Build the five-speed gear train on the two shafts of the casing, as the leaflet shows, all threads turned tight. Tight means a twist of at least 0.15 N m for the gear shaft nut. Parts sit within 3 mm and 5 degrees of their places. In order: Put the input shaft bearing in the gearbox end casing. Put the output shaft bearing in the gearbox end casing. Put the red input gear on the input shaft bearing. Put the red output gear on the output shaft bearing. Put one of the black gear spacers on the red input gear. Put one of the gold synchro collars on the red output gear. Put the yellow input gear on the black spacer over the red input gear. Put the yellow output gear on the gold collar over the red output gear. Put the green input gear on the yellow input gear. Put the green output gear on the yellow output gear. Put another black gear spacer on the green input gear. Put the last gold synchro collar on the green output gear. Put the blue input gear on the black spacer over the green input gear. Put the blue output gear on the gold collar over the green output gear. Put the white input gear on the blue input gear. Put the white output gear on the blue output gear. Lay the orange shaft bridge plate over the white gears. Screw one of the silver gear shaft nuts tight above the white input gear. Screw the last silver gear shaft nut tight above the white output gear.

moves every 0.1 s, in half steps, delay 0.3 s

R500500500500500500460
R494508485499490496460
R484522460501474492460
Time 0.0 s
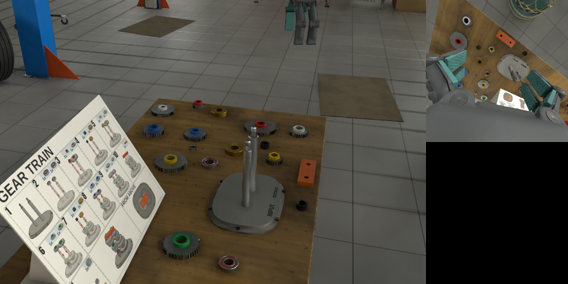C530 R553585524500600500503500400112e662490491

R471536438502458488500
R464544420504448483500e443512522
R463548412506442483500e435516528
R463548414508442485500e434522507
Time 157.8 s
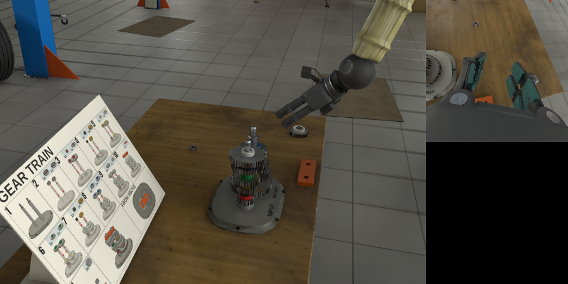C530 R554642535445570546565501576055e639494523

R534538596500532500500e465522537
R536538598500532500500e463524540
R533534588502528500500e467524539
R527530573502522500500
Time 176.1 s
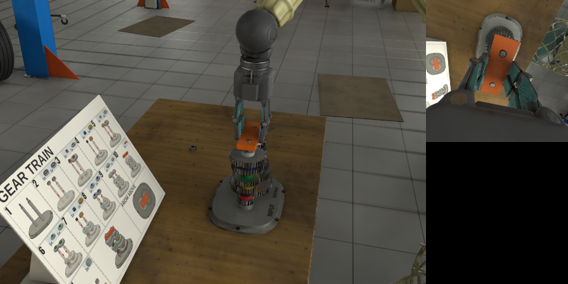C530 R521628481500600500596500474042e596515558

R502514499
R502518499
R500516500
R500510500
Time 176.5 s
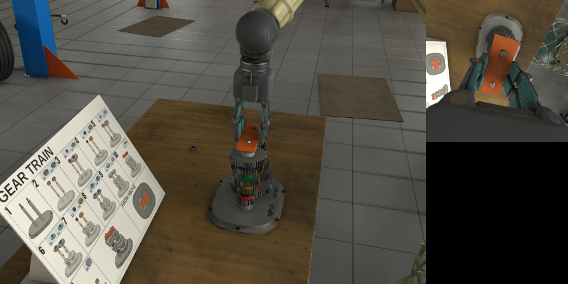C530 R521629481500600500596500474042e596515558

hold
hold
R500512500500498500512
hold
R500512500500500500500
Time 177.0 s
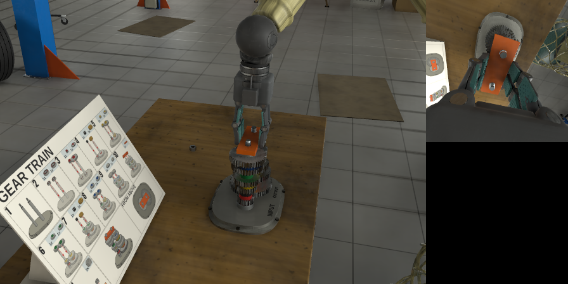C530 R521630481500600500596500474042e595516557

hold
R502480501
R499452502
R485440519500496500500
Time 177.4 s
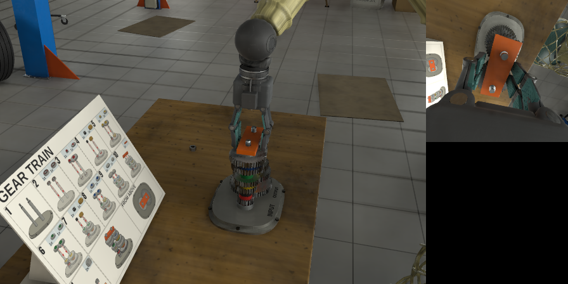C530 R521632481500600500597500474054e594517557

R465448550500490500500
R447472576500484500500e496526557
R439496589500482500500e486538560
R441516590500482500500e483542555
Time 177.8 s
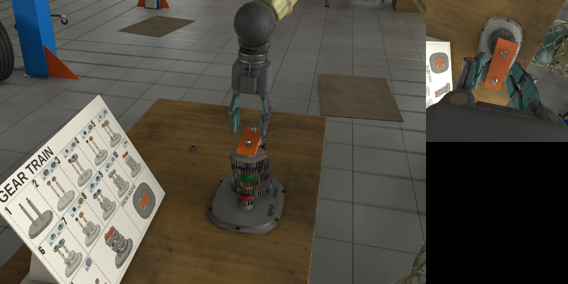C530 R519623484500600500597500476054e597515559

R446530587500482500500e481542549
R450542586502484501500e480544545
R453552587502484501500
R457560581501484502500
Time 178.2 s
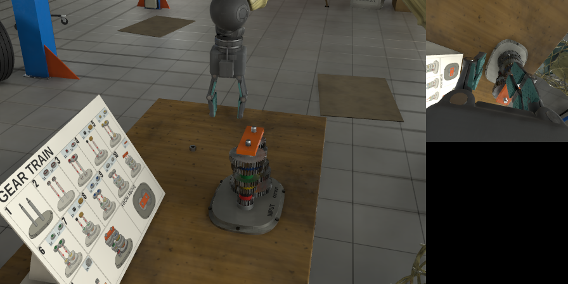C530 R507623503500600499599499489054e596522572

R462564578501486502500
R466570577502488501500
R468574574500486500500
R469574572500486500500e480556537
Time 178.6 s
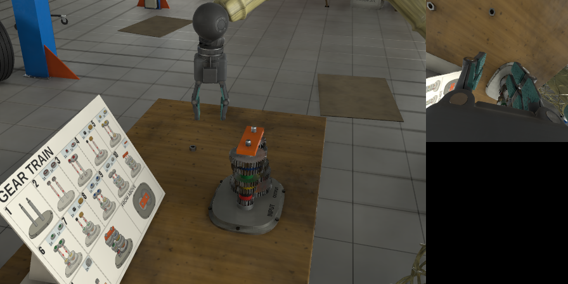C530 R497634521500600499600500501054e591532582

R469574574501486502500e482558537
R472568567501486502500e484550530
R475558555501488502500e486544523
R484538536502492501500
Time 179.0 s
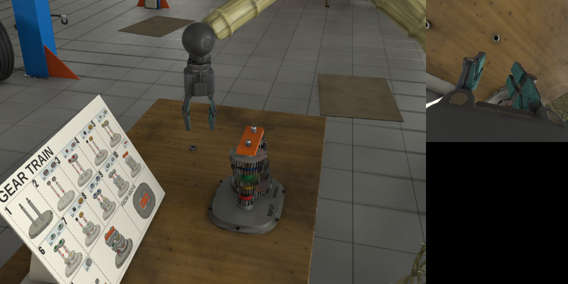C530 R490650537501600499599499512054e587543589

R494518516
hold
hold
hold
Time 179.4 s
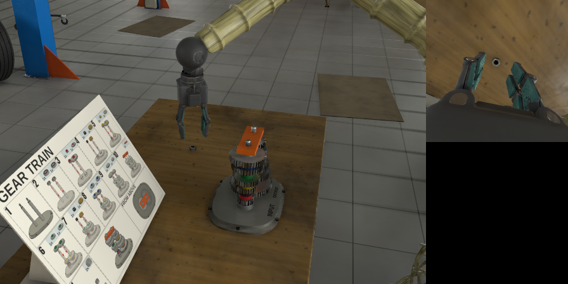C530 R485661548501600500598499519054e584553594

hold
R501524496500502500486
R500550492500504500500
R500560494500504500500
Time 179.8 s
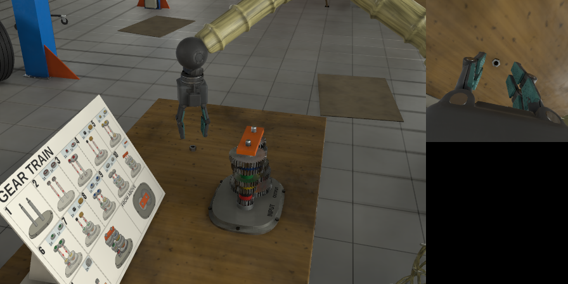C530 R485661548500600500598500519054e584553594

R499550498
R501526498
R501508498
hold
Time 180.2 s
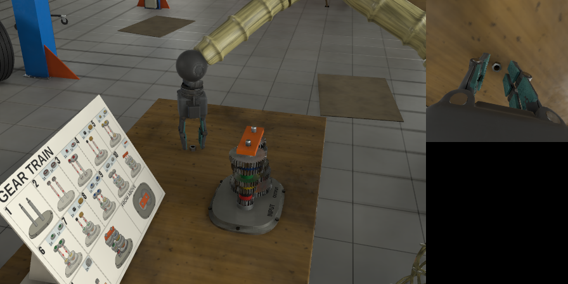C530 R485671547500600500599500517040e581556593

hold
hold
R500498500500500500467
hold
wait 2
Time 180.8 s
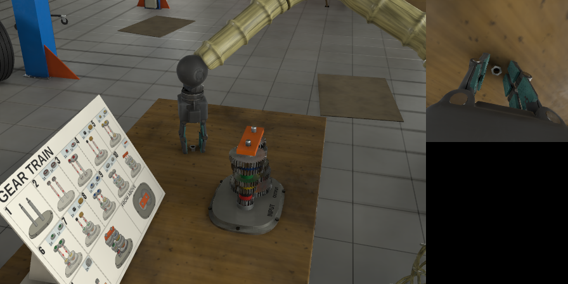C530 R485673547500600500599500517040e580557593

R499494498e502504506
R501468498
R504438493500496500500
R514420475500478500500
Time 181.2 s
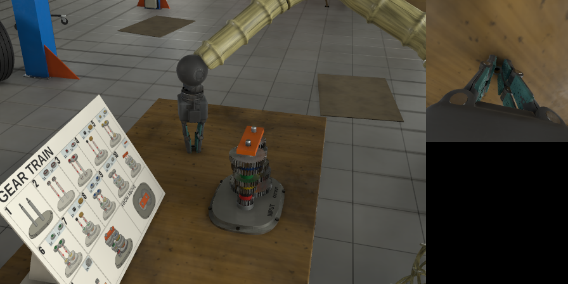C530 R485673547500600500599500517015e580557593

R524420455500458500500
R529428442500446500500e520476503
R533434434500440500500e515482502
R534436432500436500500e512482499
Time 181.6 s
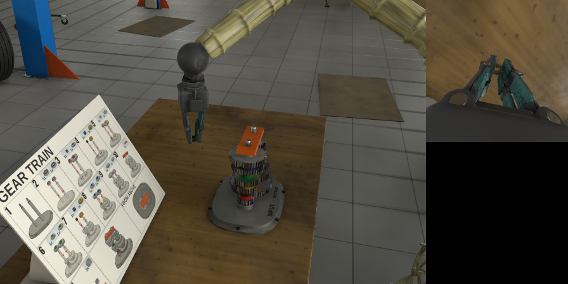C530 R487662545500600500597500524015e583552594

R535434429500434500500e509480495
R537434427499436498500e508482491
R537434427499440498500e505482488
R538434424500442500500e504480486
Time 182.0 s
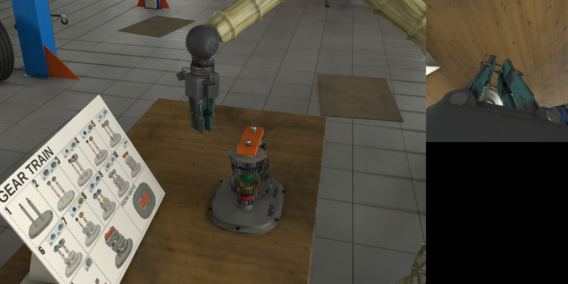C530 R493647531499600500578500563015e587547594

R541434419500442500500e503480482
R545440418500438500500e498486480
R541450421500436500500e494490481
R539462426499438498500e491494482
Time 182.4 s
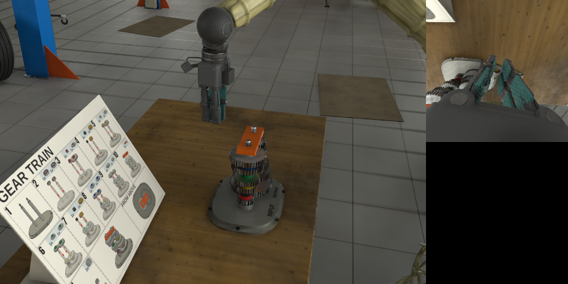C530 R501633516500600500542500591015e589542591

R538472430499436498500e487500483
R536486437500436500500e483508486
R532498445500438500500
R528506454500446500500
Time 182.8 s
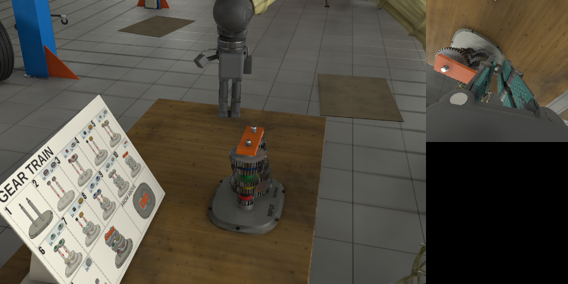C530 R510622499500600501496499600015e588539587

R521510465498456499500
R513508481498474499500
R505504494
R500500500500500500500
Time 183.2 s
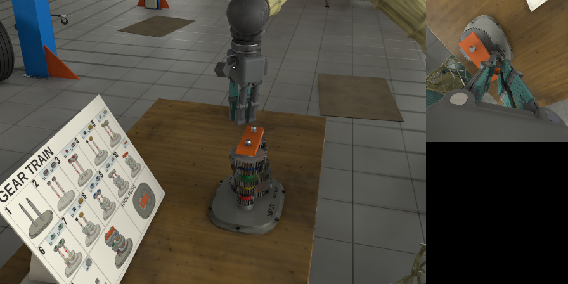C530 R517620487500600501452499588015e585541584

hold
R501500496
R501504477
R501506454
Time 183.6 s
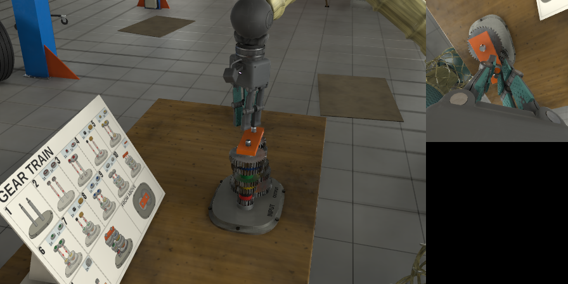C530 R519622484500600500442500582015e584542583

R500508444e476500459
R500508452e480504466
R500506473
hold
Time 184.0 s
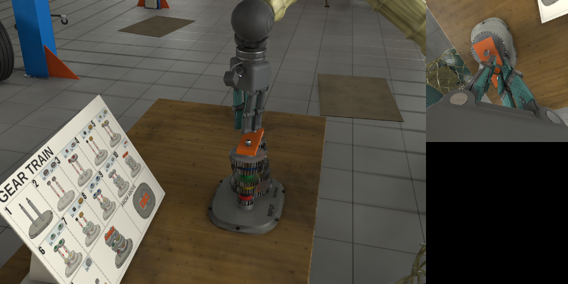C530 R519622479500600500442500582015e581542579

hold
hold
R502504499
R502510499
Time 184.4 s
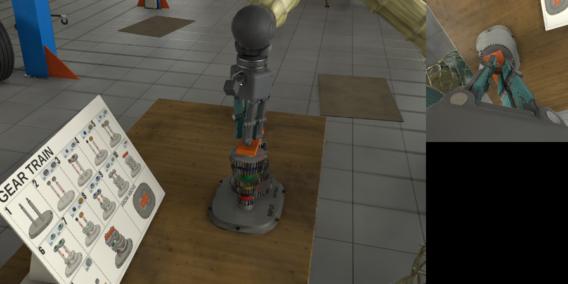C530 R519624473500600500443500582015e579542574

R499512498
R499512498
hold
hold
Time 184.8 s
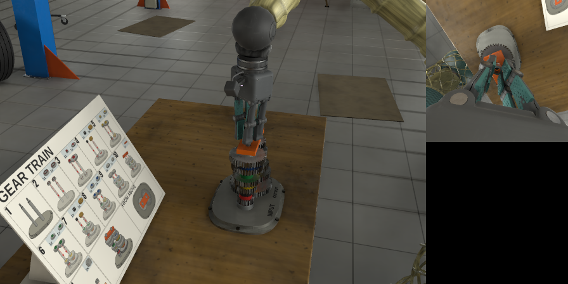C530 R519624473500600500443500582015e579542575

R500504500500544500500
R500504500500590500500e517462478
R501504498500610500500
R501504498499614498500
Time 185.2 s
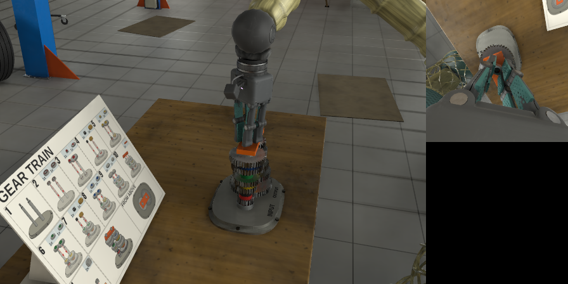C530 R519626473500600500443500582015e578543574

R501504498499616498500e526450461
R501504498501616498500
R501504498499616498500
R501504498499618498500e532446445
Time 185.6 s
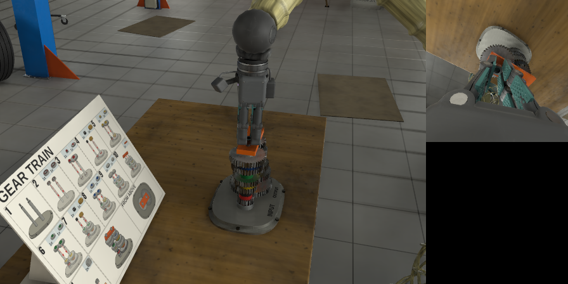C530 R519626473500600500512500599015e583533568

R501504498501622498500
R501504498501622498500
R501504498500622500500e537448427
R501504496500620500500
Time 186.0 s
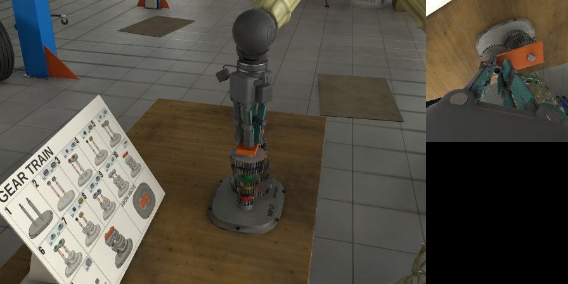C530 R519626473500600499584500555015e589521558

R501504496499620498500
R501504496499622498500
R501504496501620498500
R501504496501620498500
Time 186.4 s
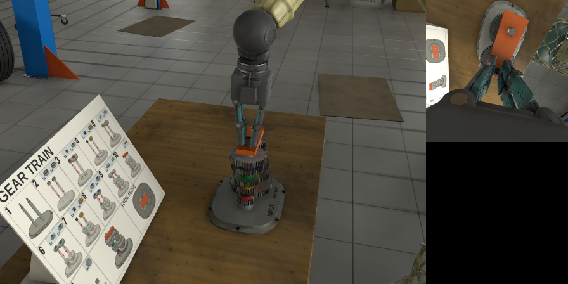C530 R519626473500600500595500469015e598510543

R501504496499620498500
R501504496500620500500e537486398
R501504496500622500500
R501504496499622498500
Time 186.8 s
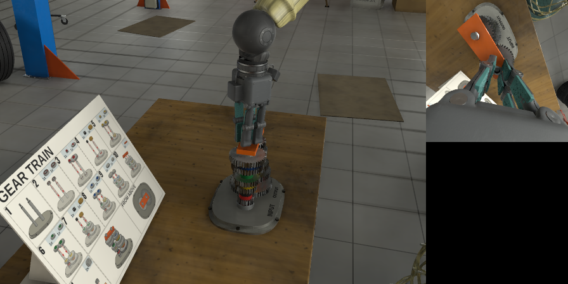C530 R519626473500600500534500406015e606502523

R501504496499614498500e526504411
R501504496500602500500e510504462
R501504496500594500500e498502494
R501504496499592498500e496502499
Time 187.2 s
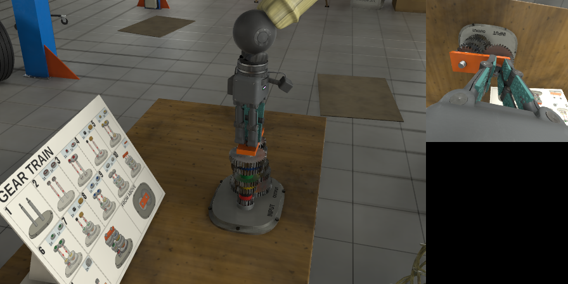C530 R519626473500600500447500415015e614500501

R501504496499592498500e499502496
R501504496498594499500e498502494
R501504496498592499500e499502496
R501504496498592499500e496500507
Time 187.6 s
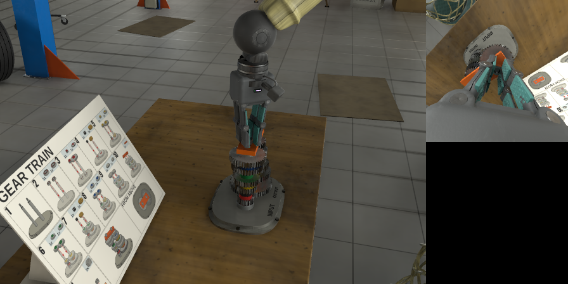C530 R519626473500600500404500471015e616500496

R501504496498592501500e495500510
R501502496498594499500e495500506
R501502496498582499500e496502507
R501502496500548500500e496500507
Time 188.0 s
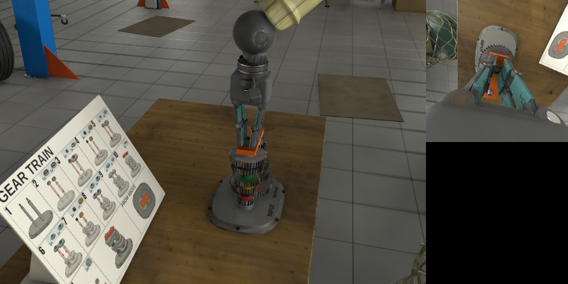C530 R519626473500600500408500539015e616501495

hold
hold
hold
R501502496498500501514
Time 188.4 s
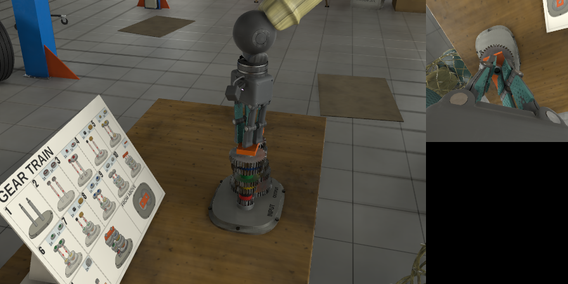C530 R519626473500600501442499581015e616500496

hold
hold
hold
hold
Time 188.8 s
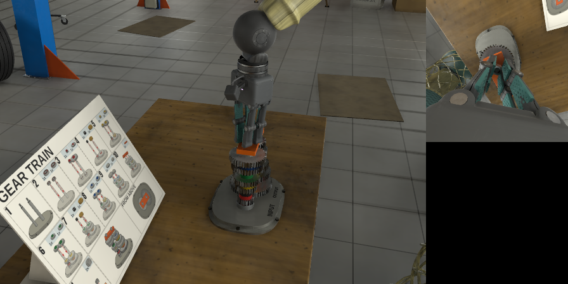C530 R519626473500600500443500582015e616500497

hold
hold
R500500500
R500500500500484500500
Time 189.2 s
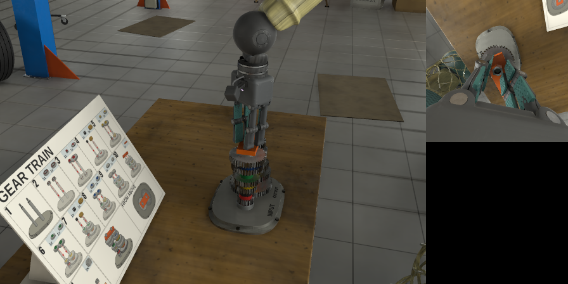C530 R519626473500600500443500582029e616500496

R500500500500442500500
R500500500500402500500e471500586
R501500502500386500500
R501498502500384500500e463512602
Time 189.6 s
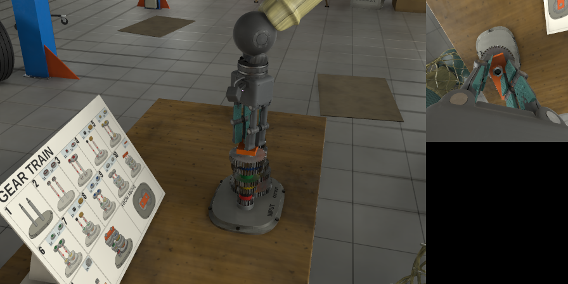C530 R519626472500600500435500576029e615500497

R499498498501384502500e461518603
R500500500501386502500
R501500502500384500500e460532597
R500500500500384500500
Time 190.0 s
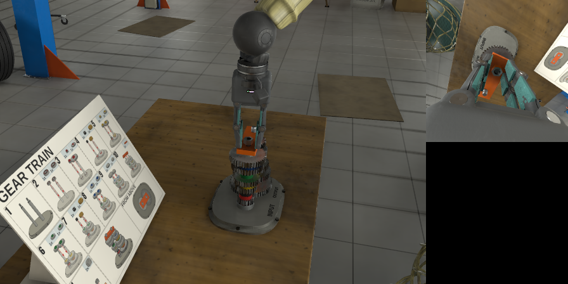C530 R519626472500600500400500501029e609501517

R500500500500384500500e458542590
R500500500500384500500
R500500500501384502500e460550578
R500500500501386502500
